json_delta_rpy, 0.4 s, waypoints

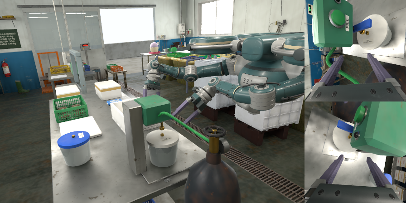R 453 -356 272, 30 39 -87, 92 13 38, 75. L 413 -147 261, 72 -25 -65, -69 -9 -72, 77. Camera 886 580 653, -40 -86 -32, -89 44 -6

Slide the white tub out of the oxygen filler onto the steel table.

{"right": {"position": {"x": 0.1, "y": -0.2, "z": -33.0}}, "left": {"position": {"x": 0.1, "y": 0.5, "z": -33.6}}}
